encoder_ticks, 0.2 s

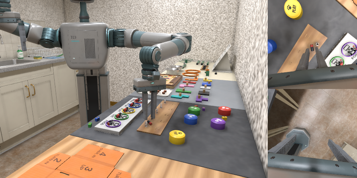R joints 128 56 -99 123 -60 97 -112, 441 -279 316, 0 0 -100, 0 -100 0, 128. L joints 86 55 -92 94 -93 84 -121, 627 386 42, 0 0 -100, 34 -94 0, 24. Torso joints 691. Base. Camera 1416 322 387, -96 0 -27, 0 100 0
3505,2683,919,3450,1365,3153,769,128,3025,2674,1001,3117,990,3009,673,24,691,0,0,2048

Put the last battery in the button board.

3505,2683,919,3450,1365,3153,769,128,3010,2672,997,3113,980,2994,675,24,691,0,0,2048
